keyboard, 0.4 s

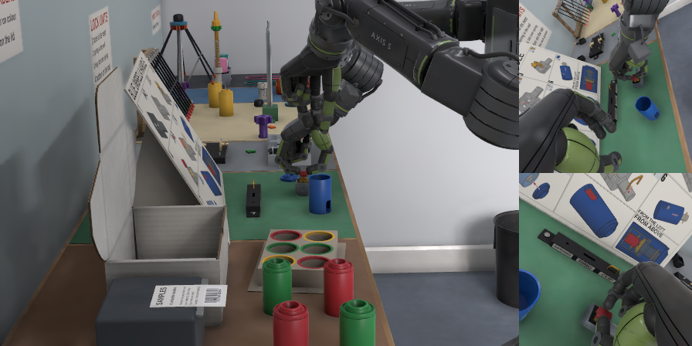R 69 451 1536, 0 100 -1, -99 0 11, 3, tips 18 34 106, 19 58 108, 7 45 65, -10 42 57, -22 41 52. L 85 301 1328, -1 100 1, 41 1 -91, 23, tips 15 -28 125, 24 -65 126, 6 -66 125, -10 -40 66, -21 -39 59. Base. Camera 486, -1 28 96, 100 2 0

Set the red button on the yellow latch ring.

R> a2 f8 s2 x3
